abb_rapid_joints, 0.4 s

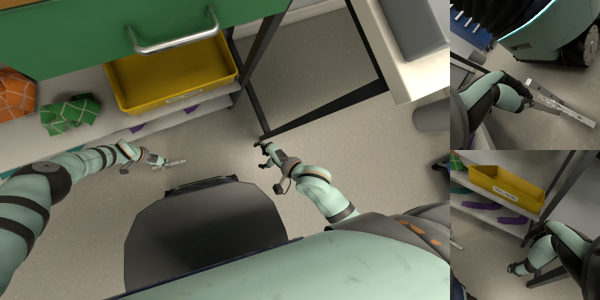R joints -23 29 -10 132 28 -36 33, 296 -218 423, 0 34 -94, 100 1 0, 40, tips 12 3 104, 12 76 105, 5 37 62. L joints 63 25 -111 39 -24 37 25, 366 157 165, 0 0 -100, 42 91 0, 1, tips 13 -33 104, 17 -43 104, 3 -50 105. Torso joints 6. Base. Head -15 55. Camera 308 -19 1010, 5 -15 -99, -22 -97 13
T_ROB_R: MoveAbsJ [-22.7,29.0,-10.1,131.7,27.5,-36.3,33.3], vmax, fine, tool0;
T_ROB_R: g_MoveTo 40.2;
T_ROB_R: Set_thumb [12.4,3.3,104.2];
T_ROB_R: Set_index [12.4,75.5,105.2];
T_ROB_R: Set_middle [5.4,36.7,62.1];
T_ROB_L: MoveAbsJ [63.0,25.3,-110.9,38.6,-24.3,37.3,24.9], vmax, fine, tool0;
T_ROB_L: g_MoveTo 1.2;
T_ROB_L: Set_thumb [13.0,-33.0,103.8];
T_ROB_L: Set_index [17.4,-43.2,103.7];
T_ROB_L: Set_middle [3.0,-50.5,105.5];
Set_torso [5.6];
Set_base [0.0,0.0,0.0];
Set_head [-15.1,55.0];

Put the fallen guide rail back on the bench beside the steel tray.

T_ROB_R: Set_thumb [12.3,3.3,104.2];
T_ROB_R: Set_index [12.4,75.7,105.2];
T_ROB_R: Set_middle [5.4,36.7,62.2];
T_ROB_L: MoveAbsJ [62.8,25.6,-110.8,38.7,-24.3,37.2,24.7], vmax, fine, tool0;
T_ROB_L: g_MoveTo 0.0;
T_ROB_L: Set_thumb [12.4,-33.9,103.3];
T_ROB_L: Set_index [17.2,-42.7,104.1];
T_ROB_L: Set_middle [3.1,-49.9,104.9];
Set_base [0.0,-0.1,0.0];
Set_head [-15.0,55.0];
